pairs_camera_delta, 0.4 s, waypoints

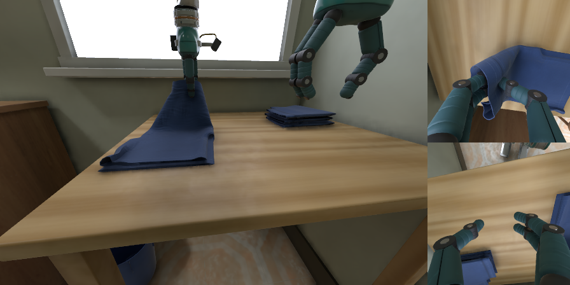R 185 -88 233, 0 92 40, -100 0 0, 51, tips 0 -35 145, 12 34 146, -12 34 147. L -65 -145 413, -1 87 50, 12 49 -86, 0, tips 0 7 142, 12 -6 144, -12 -6 144. Base. Head 13 23. Camera 908, 0 -92 -38

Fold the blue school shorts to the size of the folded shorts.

R: position x=+0 y=+0 z=+0 grip=+1 thumb thumb_x=+0 thumb_y=+0 thumb_z=+0 index index_x=+0 index_y=+0 index_z=+0 middle middle_x=+0 middle_y=+0 middle_z=+0 | L: position x=+6 y=-3 z=-58 rotation rx=+6.4 ry=-0.2 rz=+0.4 grip=+1 thumb thumb_x=+0 thumb_y=-24 thumb_z=-16 index index_x=+0 index_y=+19 index_z=-10 middle middle_x=+0 middle_y=+20 middle_z=-10
